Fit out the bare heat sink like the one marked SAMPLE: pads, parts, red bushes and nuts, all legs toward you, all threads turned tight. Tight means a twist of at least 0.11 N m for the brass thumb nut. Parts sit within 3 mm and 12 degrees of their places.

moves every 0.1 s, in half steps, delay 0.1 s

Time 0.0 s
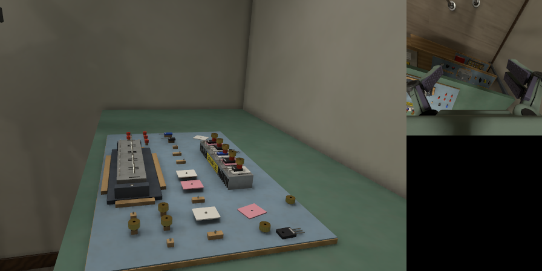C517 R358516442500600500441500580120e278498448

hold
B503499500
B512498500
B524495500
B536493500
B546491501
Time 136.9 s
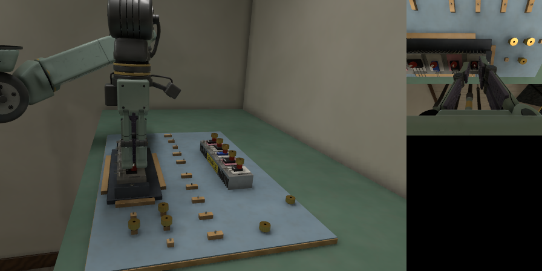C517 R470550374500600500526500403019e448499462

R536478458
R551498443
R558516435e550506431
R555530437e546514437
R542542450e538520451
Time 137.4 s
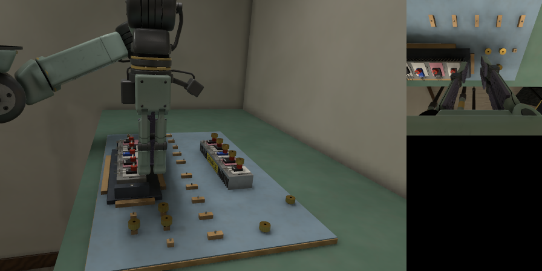C517 R481549361499600500526500403027e456497449

R528546467
R513538484
R506524495
R501512502
R498506501
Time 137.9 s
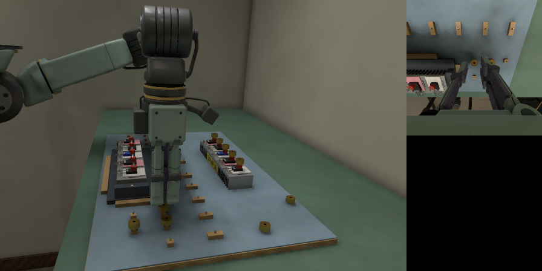C517 R486558354500600500526500403027e462501442

hold
hold
hold
R502508499
R502514499
R500516500
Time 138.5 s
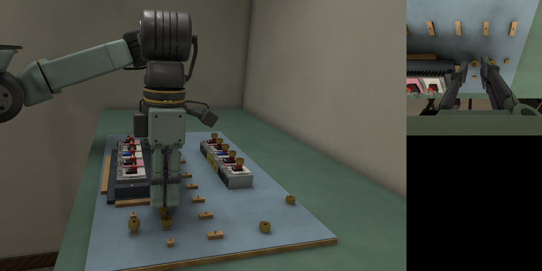C517 R486559354500600500526500403027e462501442

R500514500
R500514500
R500514500
R500510500
R500504500500500500485
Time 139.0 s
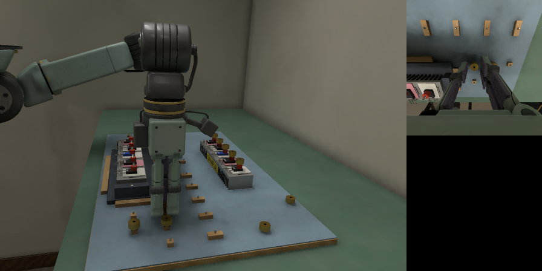C517 R486563354500600500526500403027e463503442

hold
hold
hold
hold
hold
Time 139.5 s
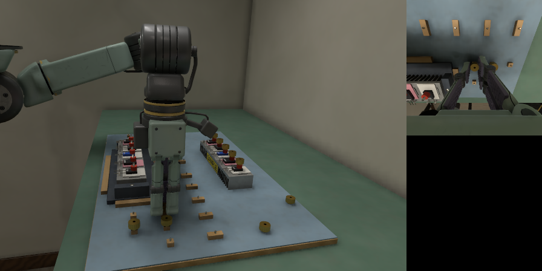C517 R486563354500600500526500403016e463503442

R500498500500500500495
R498486501
R497470503500498500500
R489450512500488500500
R477436526501476502500
R460436546501462502500e467478539
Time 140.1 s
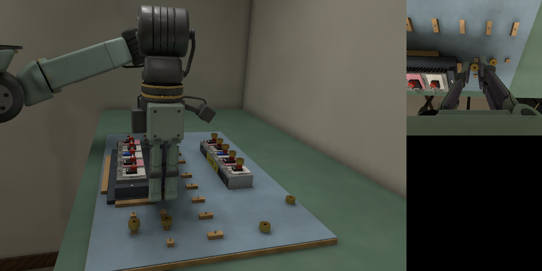C517 R485555356500600499531499405016e461500443

R448446560501448502500e461494557
R444472564501444502500e454494563
R445492560501446502500e448486560
R458508547501458502500e457490545
R473514530501472502500e473496530
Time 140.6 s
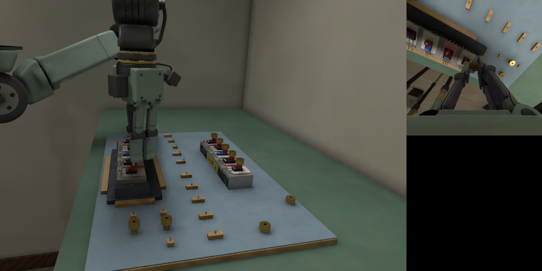C517 R472546371500600500570499428016e450495457

R489512514
R495508504500496500500
R500504500
hold
hold
hold
